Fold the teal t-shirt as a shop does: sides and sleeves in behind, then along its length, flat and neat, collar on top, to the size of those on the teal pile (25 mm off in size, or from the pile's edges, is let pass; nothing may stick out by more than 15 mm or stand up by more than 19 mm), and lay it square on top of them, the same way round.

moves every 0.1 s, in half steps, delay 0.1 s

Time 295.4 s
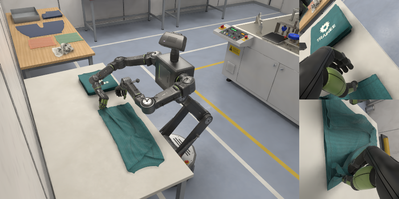C536 R413809649482588456592500461000t515537625i520551626m505549626r487547622l472549609e442756735 L452798672500600500547500412028t515475624i521432625m504431625r487431622l473430609e501754585

R509510507496488502500
hold
R504500500500496500500
hold
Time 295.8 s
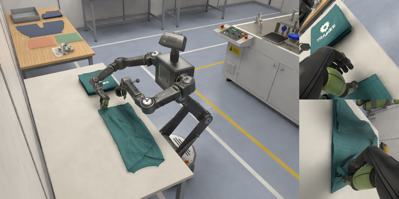C536 R415811650484587453595500469000t515537625i520551626m505549626r487547622l472549609e443757735 L452798672500600500547500412028t515475624i521432625m504431625r487431622l473430609e501754585

hold
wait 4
Rt503524490i499486494m499493496r500501500
Rt502514495i500495498m499500498r500506500l499505501
Rt501500498i502508500m499510499r500513500l499510501
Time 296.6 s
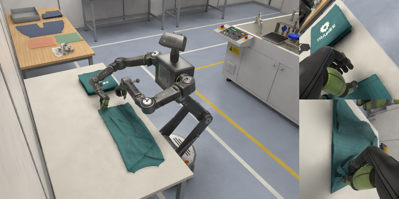C536 R415811650485587452595500470000t514537625i519551626m504549626r487547622l472549609e443757735 L452798672500600500547500412028t515475624i521432625m504431625r487431622l473430609e501754585

Rt501493499i503513501m500513500r499517502l500512500
Rt500491500i502511499m501512500r500511500
Rt500493501i501506499l501506499
Ri500501499m500502500l501504500
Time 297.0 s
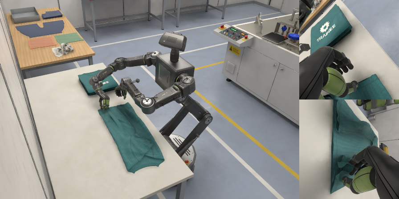C536 R415811650485587452595500470014t515533624i521562626m504561625r487563623l472561610e443757735 L452798672500600500547500412028t515475624i521432625m504431625r487431622l473430609e501754585

hold
hold
Rt500501500m500499500l500501500
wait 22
R510496503
